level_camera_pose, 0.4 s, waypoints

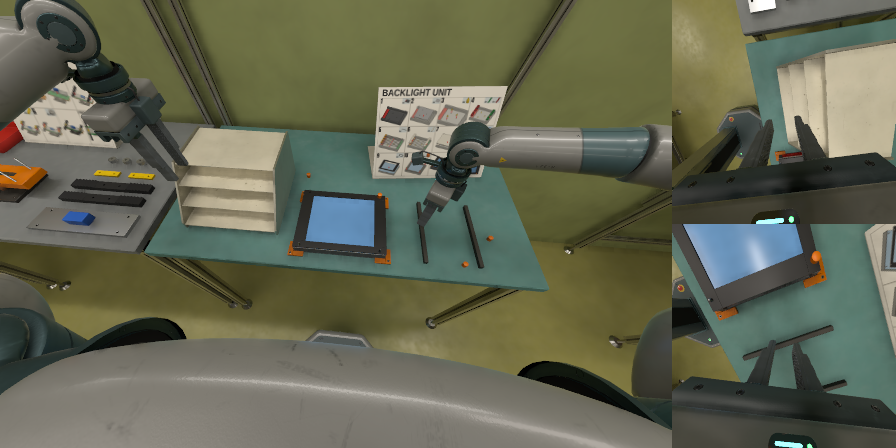R 266 552 377, 0 100 1, 56 -1 83, 31. L -374 370 391, 1 100 -1, 10 1 100, 40. Base. Head 6 57. Camera 637, 0 84 54, 100 0 0
R566638344500600501556499583031 L407593348501600499510501600040 B500500500 E500500

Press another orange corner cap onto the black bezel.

R597642314501600500566500575035 L407592348500600499510501600040 E499499
